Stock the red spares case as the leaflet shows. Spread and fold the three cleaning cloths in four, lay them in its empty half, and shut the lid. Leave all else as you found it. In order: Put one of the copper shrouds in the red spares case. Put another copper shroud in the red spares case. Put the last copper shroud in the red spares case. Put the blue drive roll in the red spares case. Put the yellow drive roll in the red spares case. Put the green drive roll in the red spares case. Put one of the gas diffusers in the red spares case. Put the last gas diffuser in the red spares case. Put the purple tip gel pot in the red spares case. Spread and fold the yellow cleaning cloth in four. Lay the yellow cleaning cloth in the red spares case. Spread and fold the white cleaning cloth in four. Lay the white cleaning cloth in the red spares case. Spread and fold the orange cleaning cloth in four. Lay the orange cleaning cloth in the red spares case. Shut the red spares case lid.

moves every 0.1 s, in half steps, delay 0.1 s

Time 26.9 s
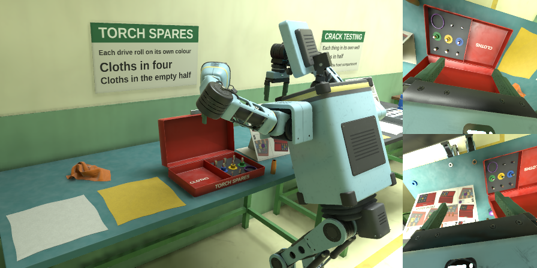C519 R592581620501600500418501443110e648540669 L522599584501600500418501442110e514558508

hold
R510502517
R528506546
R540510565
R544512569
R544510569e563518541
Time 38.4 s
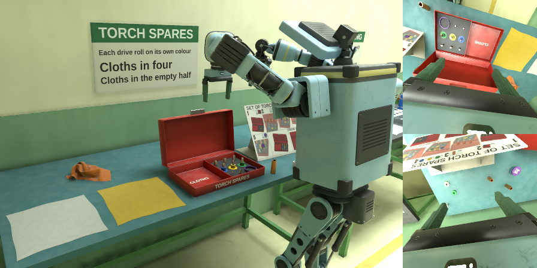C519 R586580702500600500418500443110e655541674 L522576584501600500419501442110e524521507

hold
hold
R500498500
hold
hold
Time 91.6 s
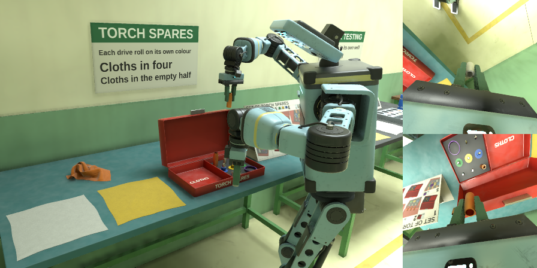C519 R539587622500600501411501454022e593522677 L536623489500600500478500402018e577565424

R511542435e466502468
R506552460e473510479
R499562486
R496568498
R496570500
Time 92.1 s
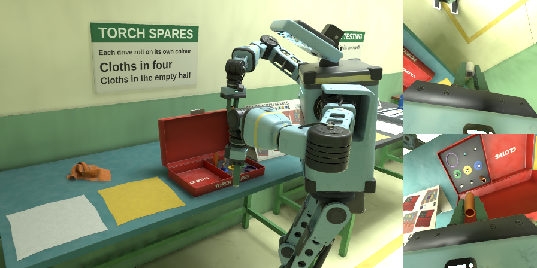C519 R541601611500600500411500454022e585524670 L536623489500600500478500402018e577565424

R496568498
R496568498e480526493
R494570500e480528493
R492572504e478534495
R492576506e478538495
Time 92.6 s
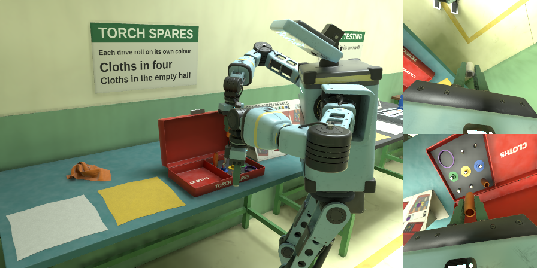C519 R540618610500600500411500454022e579532669 L536623489500600500478500402018e577565424

R492568506
R494540504
hold
hold
hold
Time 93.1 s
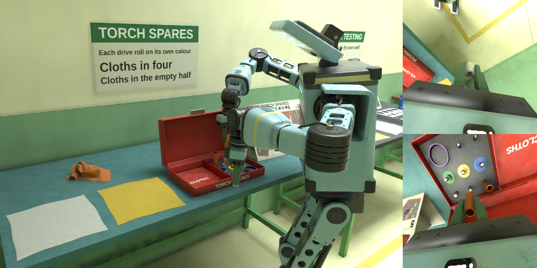C519 R538632612500600500411500454022e575540668 L536623489500600500478500402018e577565424

R498524500
R496548502
R496558504500502500500
R496550504
R498532502
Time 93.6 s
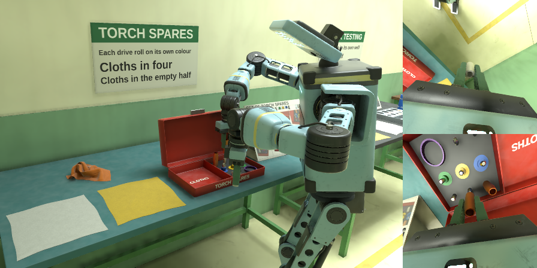C519 R538642612500600500411500455022e573545667 L536623489500600500478500402018e577565424

hold
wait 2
R500500500
R500504500
R502506500
R502508500
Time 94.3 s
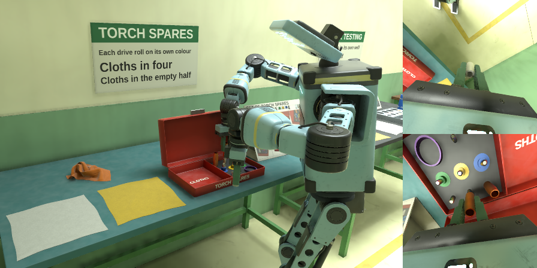C519 R537645612500600500411500455022e572547667 L536623489500600500478500402018e577565424

R500508500
R500510500
R500508500
R500508500
R500508500
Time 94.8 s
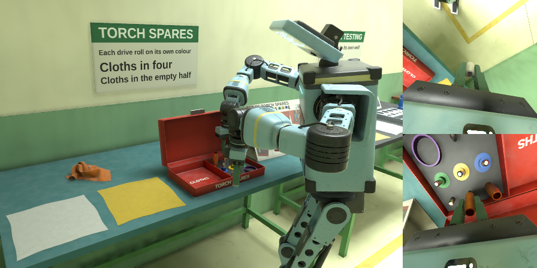C519 R538647612500600500411500455022e571549667 L536623489500600500478500402018e577565424

R500508500
R500510500
R500508500
R502508500
R502508500
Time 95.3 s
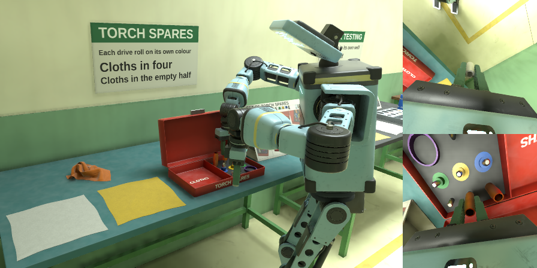C519 R538650612500600500411500455022e571551666 L536623489500600500478500402018e577565424

R500510498
R500508498
R500508500
R502508500
R502508500498500500500
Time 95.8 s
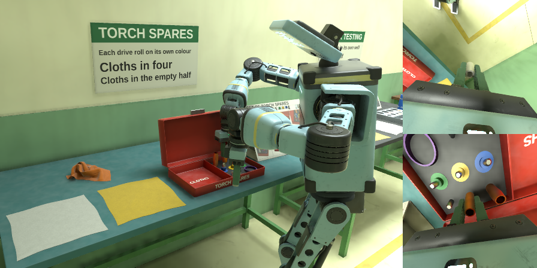C519 R538652612500600501411500455022e570552666 L536623489500600500478500402018e577565424

R500508498
R500510498
R500508500
R502508500
R502508500
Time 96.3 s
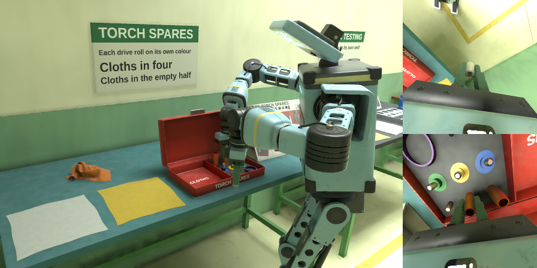C519 R538654612500600500411500455022e570554666 L536623489500600500478500402018e577565424

R502510500
R500500500
hold
hold
hold
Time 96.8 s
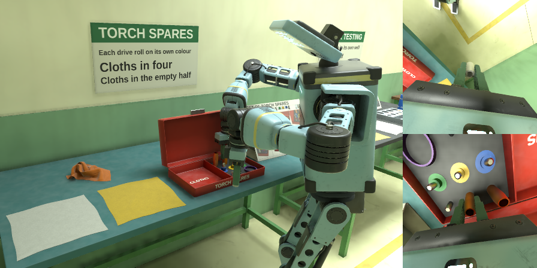C519 R538655612500600500411500455022e570554666 L536623489500600500478500402018e577565424

hold
R500500500500500500512
hold
hold
hold
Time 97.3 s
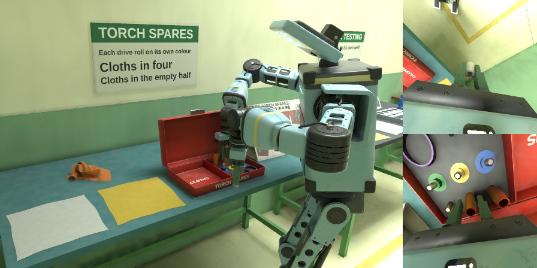C519 R538655612500600500411500455034e570554666 L536623489500600500478500402018e577565424

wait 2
R500484500e506498508
R500456500e515494521
R500436500e517480521
R502432500
R502446500
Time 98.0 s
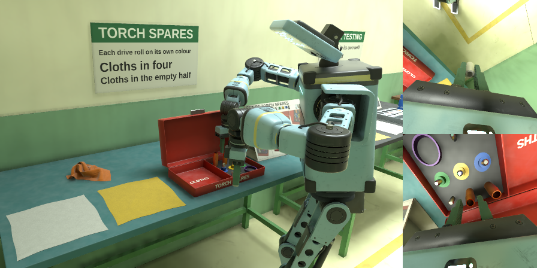C519 R538647613500600500411499455034e572552669 L536623489500600500478500402018e577565424

R500474500
hold
hold
hold
hold
R512468497500500500516
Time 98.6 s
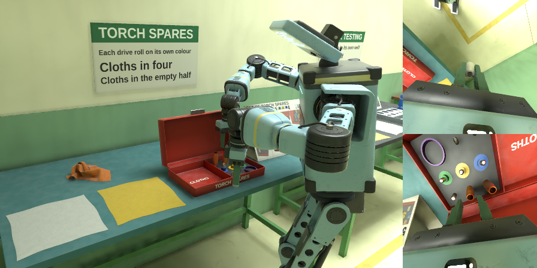C519 R538640613500600500411500455034e574548670 L536623489500600500478500402018e577565424

R522436497
R526420495
R528424497e525454511
R522428503e527456513
R517432511e531462515
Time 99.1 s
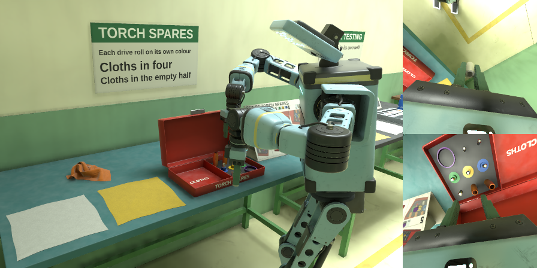C519 R543624612499600500411499455050e579539673 L536623489500600500478500402018e577565424

R515432513
R515430515
R515434515
R513432517500502500500
R510438536500510500500
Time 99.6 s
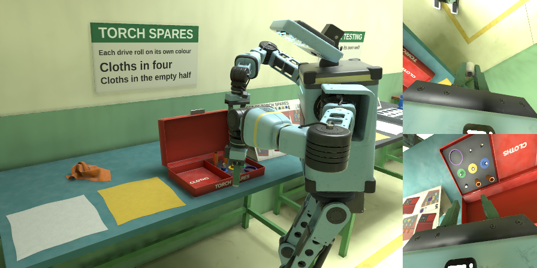C519 R547606615499600500411499455050e588531678 L536623489500600500478500402018e577565424

R509446558500518500500
R507448570500522498500e556488535
R507452572502522498500e554490532
R506470576502520500500e552506536
R504490582500518500500e550516536
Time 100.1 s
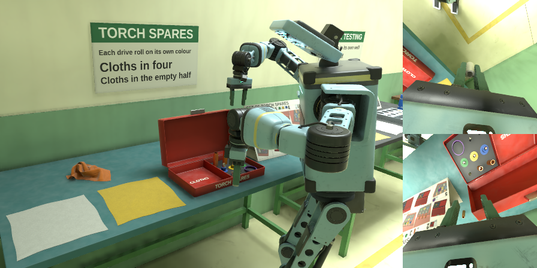C519 R549590630500600500405500469050e601527686 L536623489500600500478500402018e577565424

R502500586500516500500
R500500588500516500500
R500500586502516500500
R500500586502516500500
R502500586500514500500e539520520
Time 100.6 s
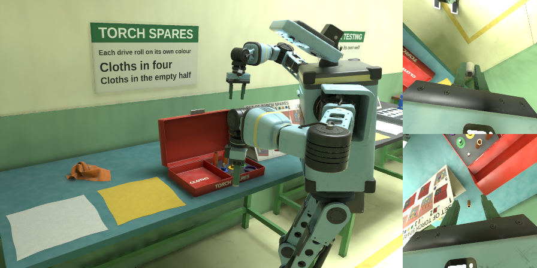C519 R550589653500600500401500484050e614533696 L536623489500600500478500402018e577565424

R502500586500514500500e537520518
R502498586502516500500e531518515
R502504584502516500500e527518513
R501514572500514500500
R503528560500512500500
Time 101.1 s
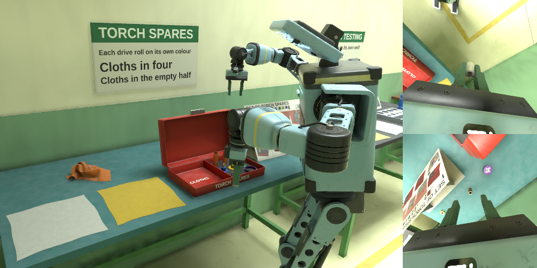C519 R551589676500600500400500499050e623539700 L536623489500600500478500402018e577565424

R503534556502510500500
R503534556500510500500
R505534554500512500500
R504536550500510500500
R503550530
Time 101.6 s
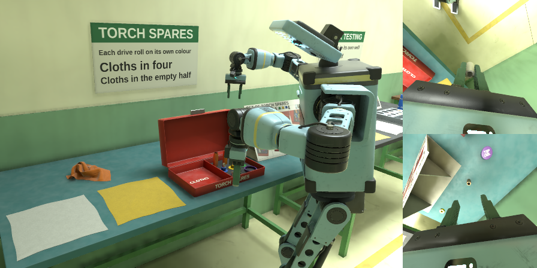C519 R552598691500600500400500509050e628545703 L536623489500600500478500402018e577565424

R502562508502502500500
R502568496
R502568494
R504570494
R504564496
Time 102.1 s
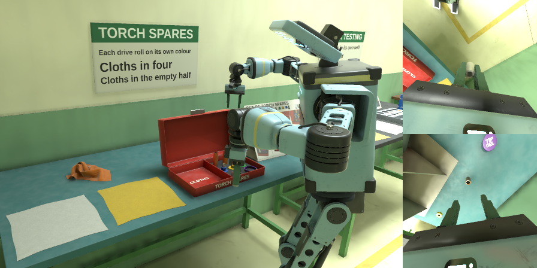C519 R552612695500600501401500512050e628551704 L536623489500600500478500402018e577565424

R502540496
hold
hold
hold
hold
hold
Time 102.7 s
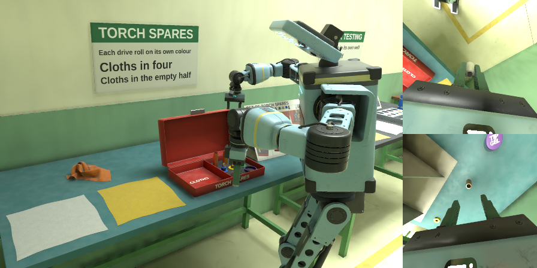C519 R553623694500600501401500512050e628553704 L536623489500600500478500402018e577565424

R500530500e500518502
R502560498498500500500
R504572498
R502568496
R502570496
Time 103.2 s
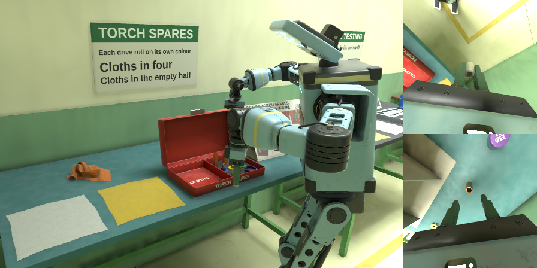C519 R554633693500600500401500512050e627557705 L536623489500600500478500402018e577565424

R502570496
R500568498
R500566500
R500552500
R500536500
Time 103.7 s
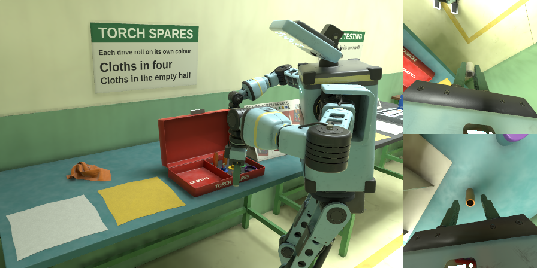C519 R554653693501600500401501512050e622562704 L536623489500600500478500402018e577565424

R500528500
R500526500
R500516500
hold
hold
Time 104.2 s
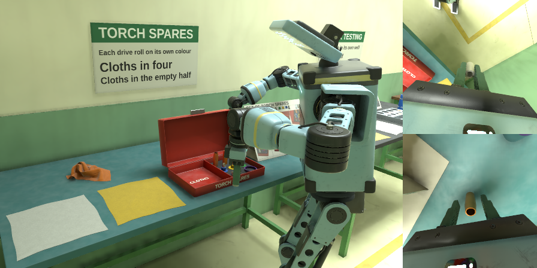C519 R554659693500600500401500512050e619565703 L536623489500600500478500402018e577565424

hold
R500500500
R500500500500500500460
R500500500500500500460
R500500500500500500460
R500500500500500500473
hold
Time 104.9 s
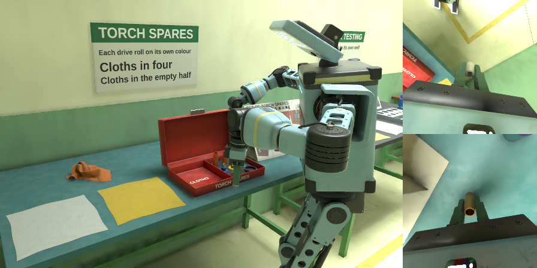C519 R554659693500600500401500512022e619565703 L536623489500600500478500402018e577565424

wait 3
R498468502
R498436504
R498420504
R500422502
R498422504
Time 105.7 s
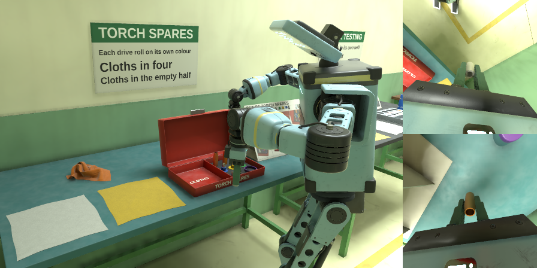C519 R554648693500600500401500512022e623562704 L536623489500600500478500402018e577565424

R498422504
R498416502
R500410500
R502408500
R502408500
